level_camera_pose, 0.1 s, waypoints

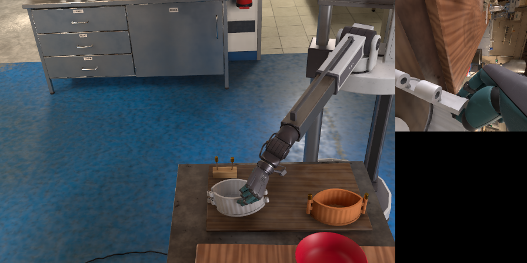R 92 1176 1241, -72 69 3, -4 0 -100, 0, tips 16 38 122, 24 53 121, 5 53 122, -8 28 64, -17 31 56. Base. Camera 2121, -3 57 82, 100 6 0
R523794560428569503496500400000t500500500i500500500m500500500r500500500l500500500 B500500500

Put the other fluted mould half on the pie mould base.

R520799561428569502497500400000t501520491i498490496m500493496r500500499
